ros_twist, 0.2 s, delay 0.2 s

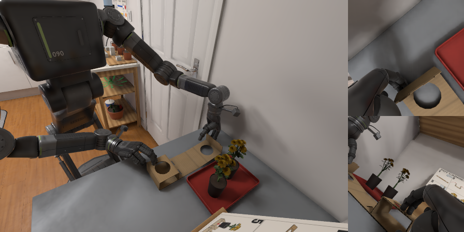R 462 39 818, 75 22 -62, 59 18 78, 36, tips 15 21 124, 24 72 125, 6 72 125, -10 41 66, -21 39 60. L 547 301 817, -14 -66 -74, -23 -70 67, 58, tips 15 -10 124, 24 -83 125, 6 -83 125, -10 -41 66, -22 -39 60. Base. Camera 775 -229 1339, -51 64 -58, 75 66 6

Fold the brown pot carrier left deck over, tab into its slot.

right_twist: {linear: {x: 0.000, y: 0.000, z: 0.000}, angular: {x: 0.00, y: 0.00, z: 0.00}}
right_gripper: {position: 0.021}
right_thumb: {thumb_x: 0.000, thumb_y: 0.000, thumb_z: 0.000}
right_index: {index_x: 0.000, index_y: 0.000, index_z: 0.000}
right_middle: {middle_x: 0.000, middle_y: 0.000, middle_z: 0.000}
right_ring: {ring_x: 0.000, ring_y: 0.000, ring_z: 0.000}
right_little: {little_x: 0.000, little_y: 0.000, little_z: 0.000}
left_twist: {linear: {x: -0.015, y: -0.058, z: 0.163}, angular: {x: -0.28, y: 0.05, z: 0.00}}
left_gripper: {position: 0.058}
left_thumb: {thumb_x: 0.000, thumb_y: 0.000, thumb_z: 0.000}
left_index: {index_x: 0.000, index_y: 0.000, index_z: 0.000}
left_middle: {middle_x: 0.000, middle_y: 0.000, middle_z: 0.000}
left_ring: {ring_x: 0.000, ring_y: 0.000, ring_z: 0.000}
left_little: {little_x: 0.000, little_y: 0.000, little_z: 0.000}
cmd_vel: {linear: {x: 0.000, y: 0.000}, angular: {z: 0.00}}
